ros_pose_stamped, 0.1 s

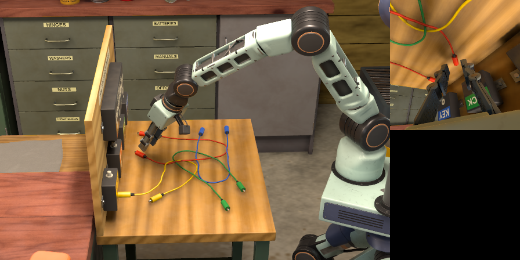R 622 138 67, 49 -12 -86, 26 97 1, 30. Base. Camera -93 1516 1043, 33 -79 -52, -92 -38 0
pose: {position: {x: 0.6225, y: 0.1378, z: 0.0671}, orientation: {x: 0.126, y: 0.957, z: -0.030, w: 0.258}}
gripper: {position: 0.0295}
base: {forward: 0.0000, left: 0.0000, turn_left: 0.000}

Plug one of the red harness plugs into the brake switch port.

pose: {position: {x: 0.6289, y: 0.1375, z: 0.0561}, orientation: {x: 0.138, y: 0.956, z: -0.033, w: 0.258}}
base: {forward: 0.0002, left: 0.0001, turn_left: 0.000}
